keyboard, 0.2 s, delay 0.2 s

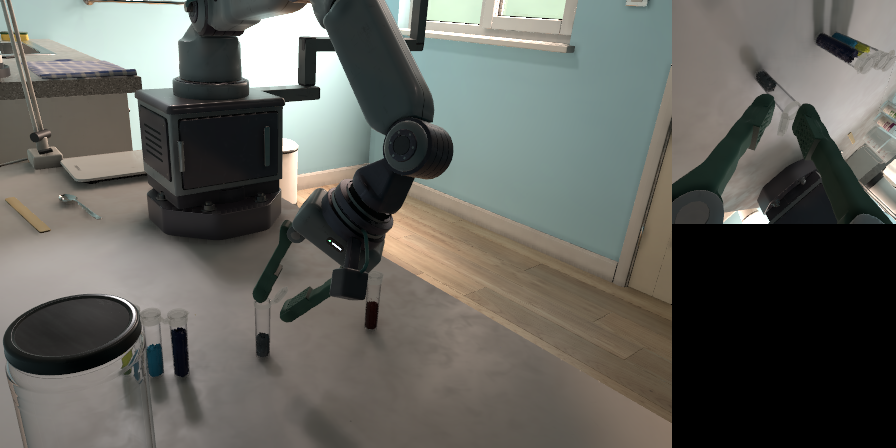R -46 291 502, -57 80 18, -80 -59 9, 19. Camera 371, 2 38 92, 100 -4 0

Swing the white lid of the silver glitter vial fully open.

> d6 r8 k1 q1 l1
